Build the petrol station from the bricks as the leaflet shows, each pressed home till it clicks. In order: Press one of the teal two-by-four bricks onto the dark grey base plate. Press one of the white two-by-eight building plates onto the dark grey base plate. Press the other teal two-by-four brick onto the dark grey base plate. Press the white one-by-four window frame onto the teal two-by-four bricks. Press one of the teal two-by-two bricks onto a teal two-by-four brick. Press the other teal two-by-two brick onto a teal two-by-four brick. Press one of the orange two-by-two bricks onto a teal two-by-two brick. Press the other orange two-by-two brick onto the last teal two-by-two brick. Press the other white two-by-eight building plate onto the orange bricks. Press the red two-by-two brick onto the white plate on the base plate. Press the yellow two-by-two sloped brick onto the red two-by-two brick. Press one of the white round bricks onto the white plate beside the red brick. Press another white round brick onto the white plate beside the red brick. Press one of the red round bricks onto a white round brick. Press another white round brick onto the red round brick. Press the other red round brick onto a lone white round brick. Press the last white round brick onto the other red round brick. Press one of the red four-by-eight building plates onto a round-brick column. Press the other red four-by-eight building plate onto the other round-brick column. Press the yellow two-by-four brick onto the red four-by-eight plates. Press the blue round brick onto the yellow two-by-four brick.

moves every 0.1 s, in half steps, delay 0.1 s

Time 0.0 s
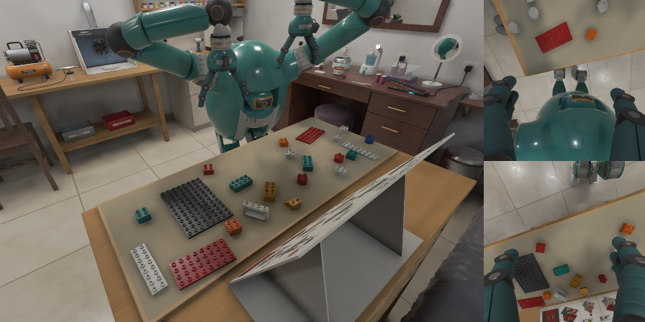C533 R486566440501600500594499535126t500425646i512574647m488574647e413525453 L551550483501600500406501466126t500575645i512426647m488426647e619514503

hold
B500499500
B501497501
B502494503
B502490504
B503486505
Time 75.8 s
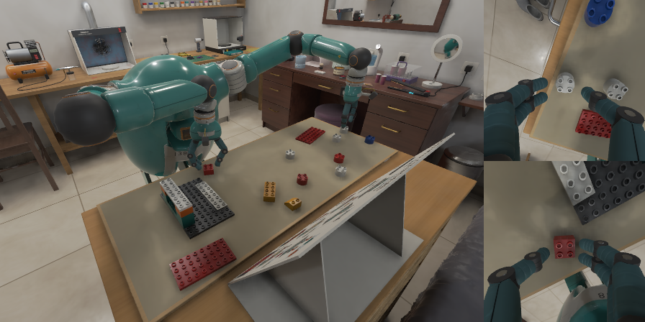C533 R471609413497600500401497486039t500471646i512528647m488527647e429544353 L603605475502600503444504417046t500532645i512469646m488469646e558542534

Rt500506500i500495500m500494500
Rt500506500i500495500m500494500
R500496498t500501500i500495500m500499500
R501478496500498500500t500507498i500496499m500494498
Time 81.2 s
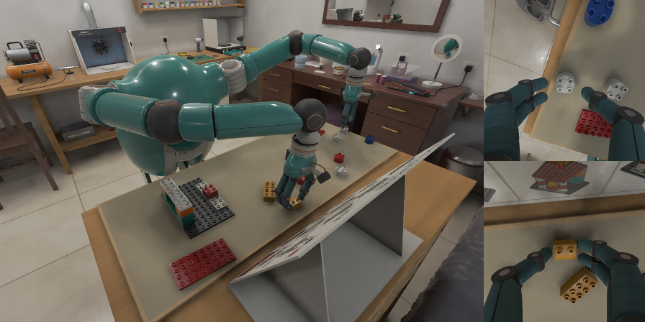C533 R532612372497600498417496444033t500475646i512526647m488526647e459555374 L603605475502600503444504417046t500532645i512469646m488469646e558542534

Rt500506500i500494500m500495500
Rt500502499i500498499m500499499
R498490500t500512495i500491497m500492497
R498468500500504500500t500522490i500483494m500483494
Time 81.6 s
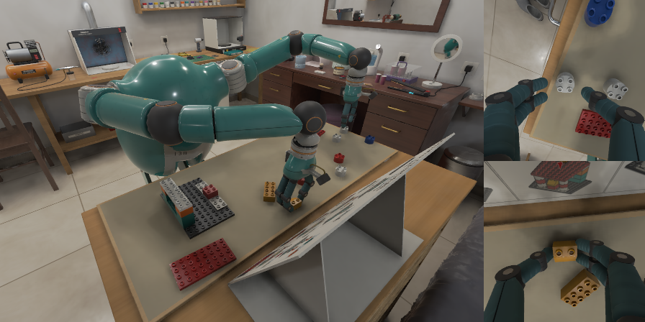C533 R532613372497600498417497444029t500478646i512523647m488523647e459556374 L602605475502600503444504417046t500532645i512469646m488469646e558542534

R490444501500516500500t500529486i500477491m500478492
R476432503500534500500
R458442506500552500500t500527487
R441472510500560500500m500478492
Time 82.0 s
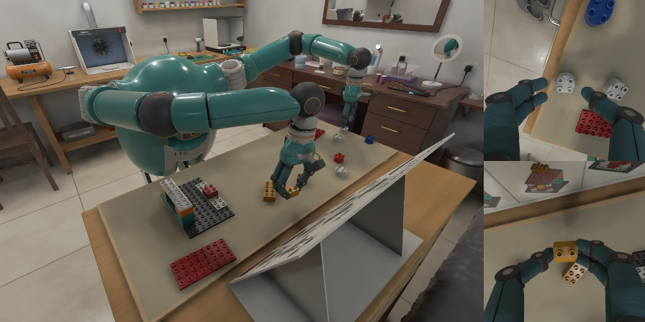C533 R528601373497600499409497460025t500480645i512522646m488522646e456550372 L603605475502600503444503417046t500532645i512469646m488469646e558542534

R421494513500564500500
R401500516500566500500
R388498520500566500500
R378500523500564500500e398480448 Le500500500
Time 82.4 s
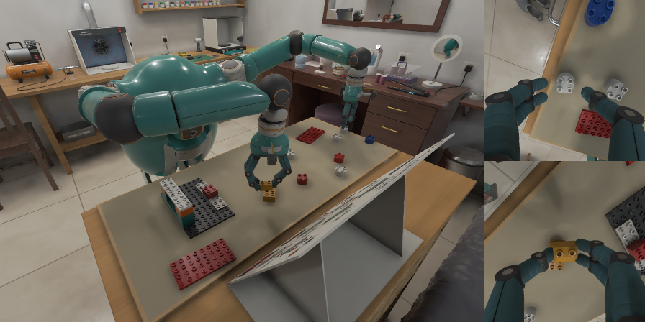C533 R510599376497600500400497506025t500480645i512522646m488522646e442547360 L603605475502600503444503417046t500532645i512469646m488469646e558542534

R380500523500566502500
R390500520500566502500
R409502517502566500500
R427502514502566500500
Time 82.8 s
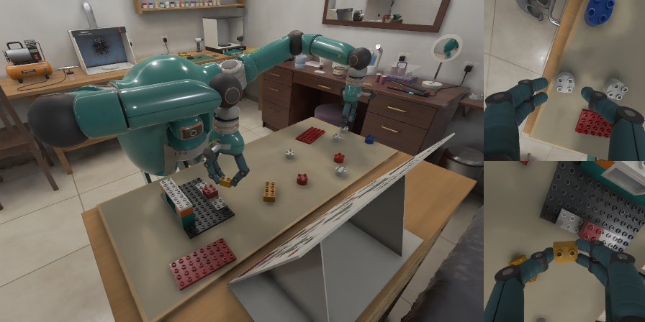C533 R485599380498600501414498552025t500480645i512522646m488522646e420543350 L602605475502600503444503417046t500532645i512469646m488469646e558542534

R447506510502558502500
R466516505500546502500
R482518503500528502500
R494510501500512500500
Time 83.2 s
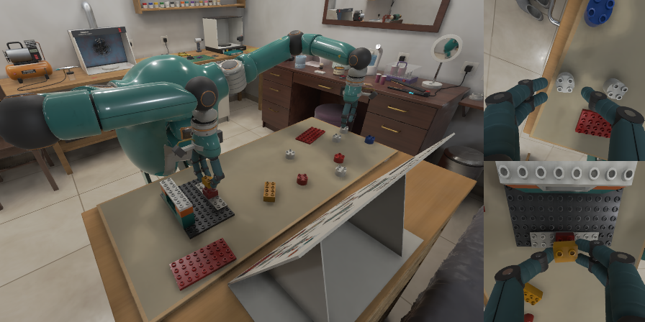C533 R475601382498600502440497580025t500480645i512522646m488522646e409542348 L602605475502600503444503417046t500532645i512469646m488469646e558542534

hold
hold
R502506498503502504500 L500512500500502500500t500496500i500504500m500504500
R502510498 L500526500t500495500m500505500
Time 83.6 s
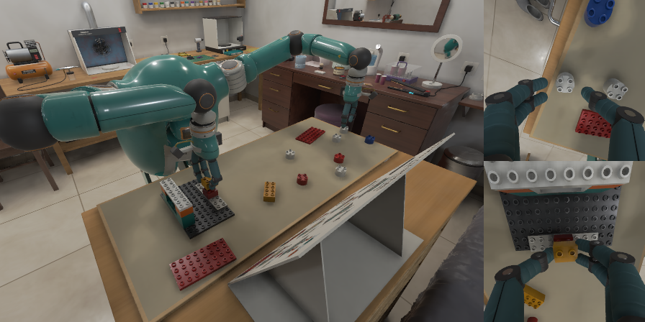C533 R475602382498600503443497582025t500480645i512522646m488522646e408542348 L603605475502600503444503417046t500532645i512469646m488469646e558542534

R502512498502502502500 L500532500500502500500i500504500
R502512498 L498528500t500495500i500504500m500505500
R500514500 L498516500t500495500i500504500m500504500
R500514500 L500506500i500504500m500504500
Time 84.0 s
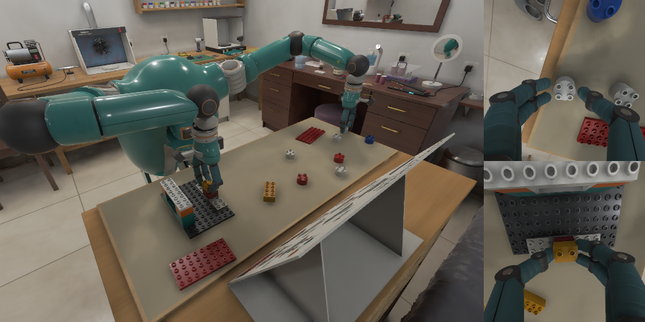C533 R475605382497600504444495583025t500480645i512522646m488522646e409544347 L602611475502600503443504418035t500526645i512474646m488474646e558543534

R500520500 Lt500495500i500504500m500504500
R500524500 L500498500t500496500i500504500m500504500
L500480498t500496500i500504500m500504500
L502462498t500501500i500499500m500504500
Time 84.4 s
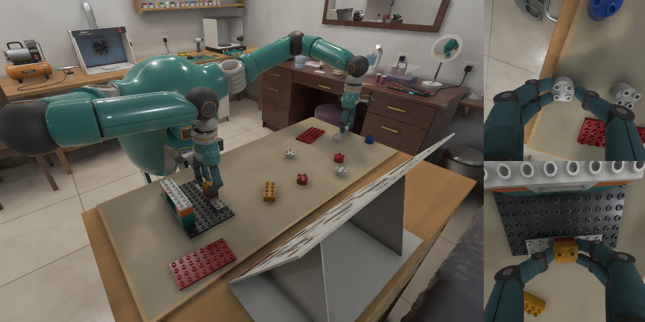C533 R475606382497600504444495583025t500480644i512522646m488522646e409544347 L602611475502600503443504418026t500522646i512478646m488479646e558543534

R498520500 L502470498t500494498i500503499m500503499
Lt500483493i500512496m500511496
L502500500t500474488i500519493m500517493
Lt500481492i500515495m500514495
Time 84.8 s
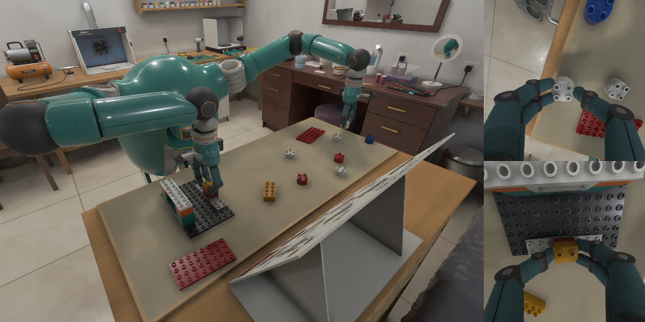C533 R475606382497600504444495583025t500480644i512522646m488522646e409544347 L602606475502600503443503418023t500520645i512479646m488480646e558542534

Li500516495m500515495
hold
hold
L502500498
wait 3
R500512500t500514495i500489497m500489497 L488480490
R500506500t500501500i500499500m500499500 L473460480500502500500
